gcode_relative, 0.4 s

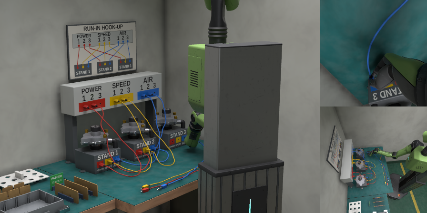R 684 -245 46, 90 -36 -26, -12 37 -92, 1, tips 16 35 124, 16 58 125, 7 45 63, -11 44 56. Base. Camera -1448 896 733, 89 -40 -21, -41 -91 -1

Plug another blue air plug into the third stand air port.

G91 G1 X-0.3 Y-0.8 Z-3.6 A-0.8 B2.0 C0.9 S0.0
